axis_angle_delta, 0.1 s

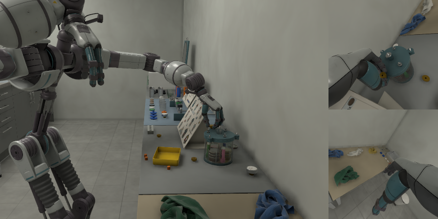R 460 -386 1298, -1 1 -100, 75 -66 -1, 119, tips 21 -14 152, 30 130 154, 6 130 155. L 749 326 968, 0 1 -100, -97 24 0, 19, tips 22 -39 153, 33 -78 154, 9 -79 154. Base. Camera 953 -1176 1417, -29 93 -24, 95 30 1

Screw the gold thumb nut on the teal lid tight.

right position: 0.0 0.0 0.0; thumb: 0.0 0.0 0.0; index: 0.0 0.0 0.0; middle: 0.0 0.0 0.0
left position: 0.0 0.0 -0.1; rotation: -0.04 0.02 -1.00 16.0; gripper: 0.4; thumb: 0.0 -1.0 -0.2; index: -0.1 0.4 -0.1; middle: 0.0 0.5 -0.2
base: 0.0 0.0 0.0
